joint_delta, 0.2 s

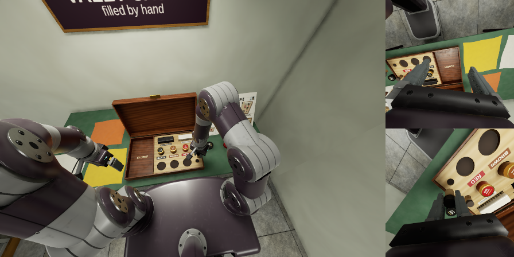R joints -21 21 38 113 -5 6 61, 324 -91 940, 1 -1 -100, 58 81 0, 27. L joints 35 -13 23 130 0 39 -55, 250 322 1125, 1 1 -100, 34 94 1, 94. Torso joints 807. Base. Head -8 55. Camera 12 -9 1672, 57 -8 -82, -14 -99 0

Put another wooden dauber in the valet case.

R486547528460500463509496 L500500500500501500499500 B500500500
